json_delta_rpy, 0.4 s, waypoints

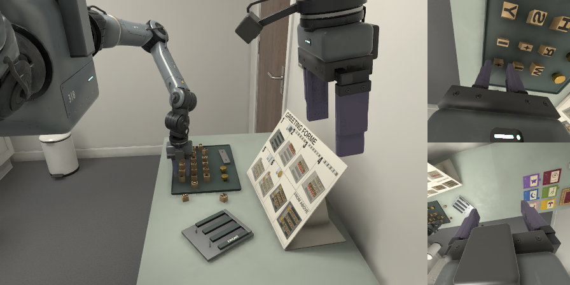R 512 -358 532, 15 -1 -99, -1 -100 1, 94. L 271 334 48, 0 0 -100, 100 2 0, 34. Base. Camera 348 -714 697, 4 89 -45, 100 -6 -2

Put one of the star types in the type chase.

{"right": {"position": {"x": 0.0, "y": 0.0, "z": 0.3}}, "left": {"position": {"x": 0.0, "y": 0.0, "z": -15.9}, "grip": 0.17}, "base": {"forward": 0.0, "left": -0.2, "turn_left": 0.0}}
